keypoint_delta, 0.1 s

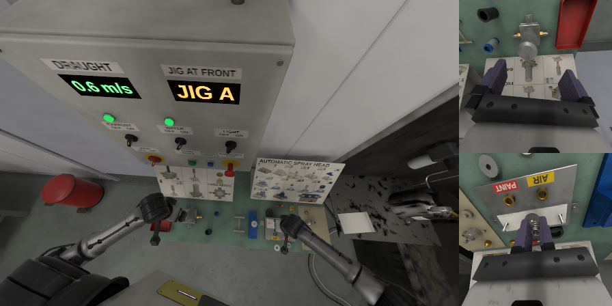R 265 877 5, 0 100 0, -100 0 7, 16. L -239 693 57, 0 100 0, -95 0 32, 94. Base. Camera 939, 0 90 44, 100 0 0

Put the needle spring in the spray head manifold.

R510508509494500500506500500 L499500500 B500500500
